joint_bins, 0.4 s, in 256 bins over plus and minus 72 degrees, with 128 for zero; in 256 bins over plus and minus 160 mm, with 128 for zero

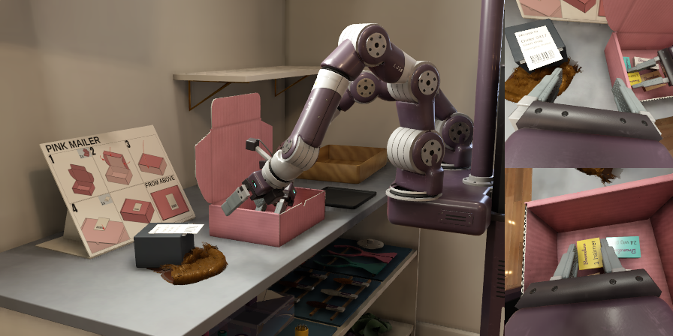R joints -35 41 35 65 -106 -37 -119, 435 235 834, -2 69 -72, 100 4 1, 43. L joints 55 6 41 105 -95 -46 -142, 404 404 930, 74 -19 -64, -25 -97 0, 94. Torso joints 634. Base. Camera -325 1664 1303, 48 -86 -19, -87 -49 0

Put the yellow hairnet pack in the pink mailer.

128 130 127 127 127 128 128 146 128 128 128 128 128 128 128 255 128 128 128 128
